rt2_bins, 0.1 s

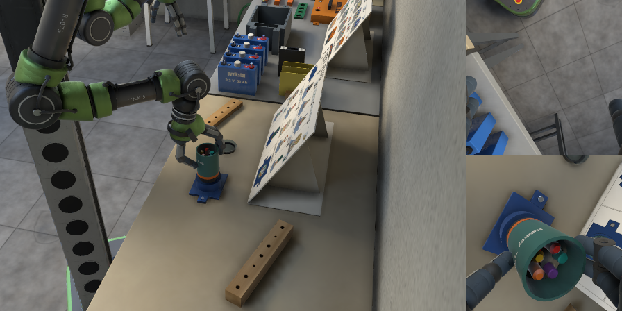R 252 -200 957, 41 5 -91, 90 13 41, 57, tips 0 -38 145, 12 37 146, -12 37 146. L 271 420 1043, 0 0 -100, -51 86 0, 126, tips 0 75 145, 12 -74 147, -12 -74 147. Base. Camera 35 -1206 1802, 22 74 -64, 96 -28 0

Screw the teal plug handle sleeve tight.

0 128 128 128 129 128 87 169 128 128 128 128 128 128 128 128 128 128 128 128 128 128 128 0 128 128 128 128 128 128 128 128 128 128 128 128
